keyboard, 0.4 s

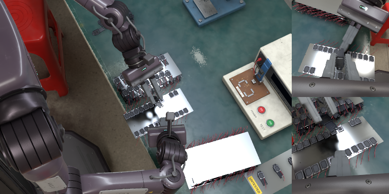R 66 1410 546, -6 68 73, 100 0 9, 0. L 41 1353 603, 43 66 -62, -82 0 -57, 17. Camera 1437, 1 91 41, 100 -1 0

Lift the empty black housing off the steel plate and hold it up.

R> a9 r44 w7 i9 e5 z40 L> r29 w16 i1 q15 j2 x3
